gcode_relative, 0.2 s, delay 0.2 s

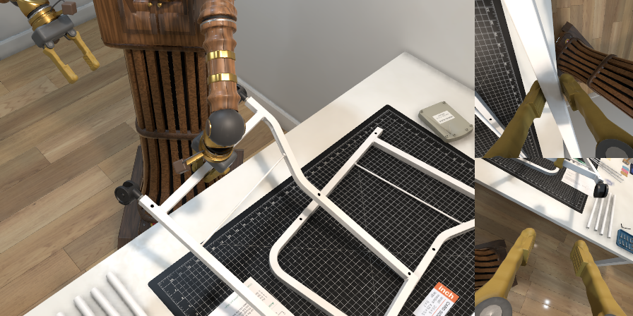R 375 -136 1078, 46 60 -65, 84 -54 10, 49. L 557 155 961, -25 -25 -94, -53 -77 35, 18. Camera 1299 251 1878, -65 -2 -76, -5 100 1

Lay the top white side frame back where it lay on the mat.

T1 G91 G1 X-0.8 Y0.3 Z-0.1 A0.0 B0.2 C0.0 S49.2
T2 G91 G1 X0.0 Y0.0 Z0.0 A0.0 B0.0 C0.0 S0.2
